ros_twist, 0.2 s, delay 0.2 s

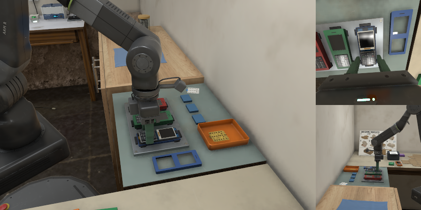R 298 -388 35, 0 0 -100, -55 -84 0, 50. Camera -47 -774 469, 59 59 -55, 70 -71 -1

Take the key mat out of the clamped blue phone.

twist: {linear: {x: 0.000, y: 0.000, z: 0.000}, angular: {x: 0.00, y: 0.00, z: 0.00}}
gripper: {position: 0.036}
